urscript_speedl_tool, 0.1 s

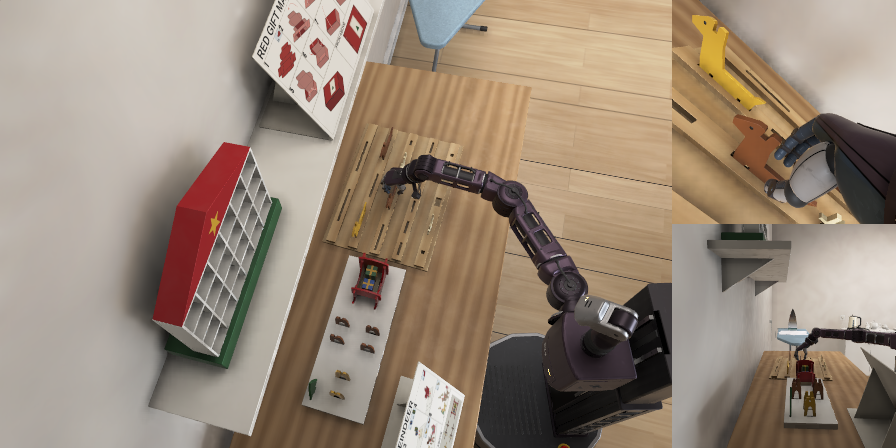R 53 1729 920, 1 100 0, -95 1 31, 23, tips 12 21 104, 18 57 106, 3 57 105, -10 58 103, -23 59 92. Base. Camera 1794, -7 90 42, 100 8 0

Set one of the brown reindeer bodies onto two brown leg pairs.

speedl(in_tool([0.000, 0.005, 0.035, 0.00, 0.00, 0.00]), a=5)
rq_move(183)
set_thumb([0.000, 0.000, 0.000])
set_index([0.000, 0.000, 0.000])
set_middle([0.000, 0.000, 0.000])
set_ring([0.000, 0.000, 0.000])
set_little([0.000, 0.000, 0.000])
set_base([0.000, 0.000, 0.00])
